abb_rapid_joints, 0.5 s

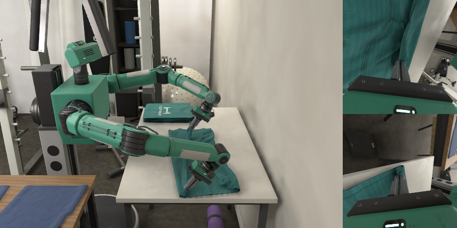R joints 95 39 -117 64 -65 110 -76, 593 -398 834, -65 -8 -76, -75 -11 65, 4. L joints 98 17 -111 61 131 -100 -42, 630 104 889, -55 -7 -83, -82 -10 56, 4. Torso joints 534. Base. Camera 570 -1511 1657, -3 92 -39, 100 3 -2
T_ROB_R: MoveAbsJ [95.4,39.5,-117.5,64.3,-65.2,109.7,-76.3], vmax, fine, tool0;
T_ROB_R: g_MoveTo 4.1;
T_ROB_L: MoveAbsJ [97.7,16.6,-110.6,61.5,130.7,-100.1,-41.7], vmax, fine, tool0;
T_ROB_L: g_MoveTo 3.6;
Set_torso [534.3];
Set_base [0.0,0.0,0.0];

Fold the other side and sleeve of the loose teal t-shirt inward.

T_ROB_R: MoveAbsJ [94.4,38.1,-117.6,61.7,-65.2,110.4,-77.4], vmax, fine, tool0;
T_ROB_R: g_MoveTo 5.9;
T_ROB_L: MoveAbsJ [94.6,13.0,-112.4,52.8,130.6,-101.3,-46.6], vmax, fine, tool0;
T_ROB_L: g_MoveTo 0.0;
Set_base [0.0,-0.1,0.0];
